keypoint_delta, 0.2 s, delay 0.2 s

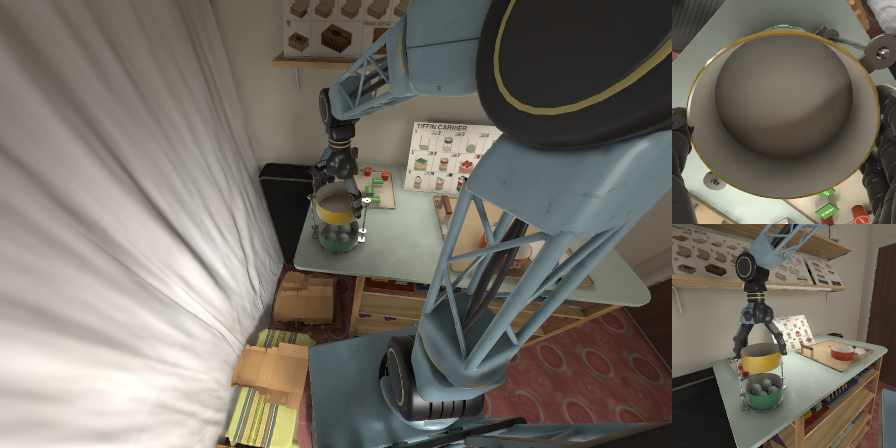R 10 481 551, 0 100 0, -63 0 78, 148, tips 0 -87 176, 30 78 180, 0 84 178, -30 78 180. Base. Camera 696, 0 74 67, 100 0 0

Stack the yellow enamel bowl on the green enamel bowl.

R500506500489500511510499490t500516504i500492502m500482504r500491502 B500500500
